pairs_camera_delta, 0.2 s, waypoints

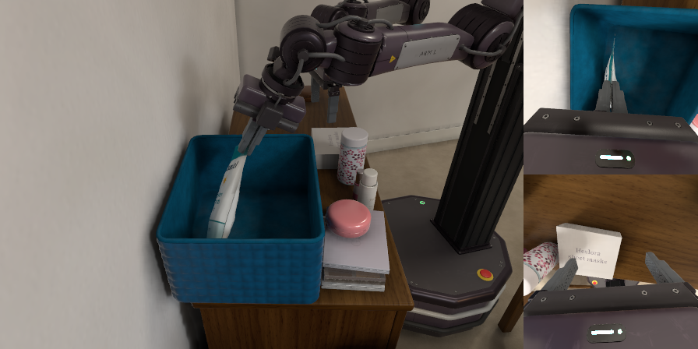R 156 -171 980, 4 81 59, -22 -57 79, 110. L -27 -51 692, -42 68 60, 91 31 28, 2. Camera 561, -4 -81 -59

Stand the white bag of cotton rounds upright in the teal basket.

R: position x=+0 y=+0 z=+0 rotation rx=-0.1 ry=+0.0 rz=+0.0 | L: position x=+3 y=+2 z=-10 rotation rx=+6.3 ry=-4.7 rz=-4.2 grip=-2
